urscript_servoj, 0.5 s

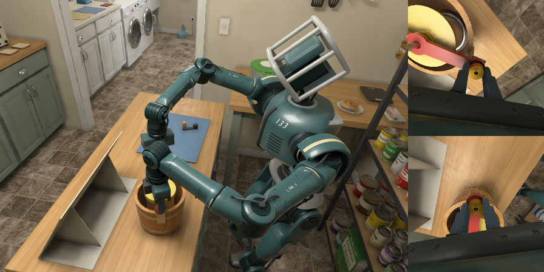R joints 111 8 -115 67 -61 80 128, 535 -26 1066, -1 1 -100, -97 -25 0, 25. L joints 91 33 -81 78 -91 100 -126, 544 187 1065, -1 0 -100, -17 99 0, 25. Torso joints 439. Base. Camera 553 764 1772, -18 -78 -60, -98 18 6
servoj([1.9419, 0.1320, -2.0030, 1.1725, -1.0675, 1.3881, 2.2253]) # right
rq_move(196) # right
servoj([1.5882, 0.5724, -1.4054, 1.3541, -1.5926, 1.7510, -2.1940]) # left
rq_move(196) # left
set_torso([0.439])
set_base([0.000, 0.000, 0.0000])

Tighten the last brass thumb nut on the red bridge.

servoj([1.9689, 0.1098, -2.0630, 1.1588, -1.0045, 1.3672, 2.7606]) # right
rq_move(161) # right
servoj([1.5866, 0.5688, -1.4031, 1.3448, -1.5863, 1.7547, -2.7610]) # left
rq_move(171) # left
